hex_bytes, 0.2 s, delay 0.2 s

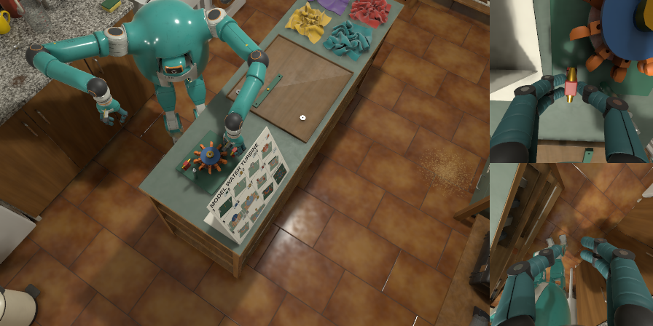R -531 1345 825, 1 100 -1, -100 0 -10, 28, tips 0 -23 145, 12 22 147, -12 22 147. L -12 1453 741, 1 100 -2, -82 2 57, 13, tips 0 14 145, 12 -15 147, -12 -16 146. Base. Camera 1520, 2 91 42, 100 -2 0

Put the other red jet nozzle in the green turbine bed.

800800800800800800C60800800800800800800800800800805804811800800800FF8800800800800800800800800800800800800
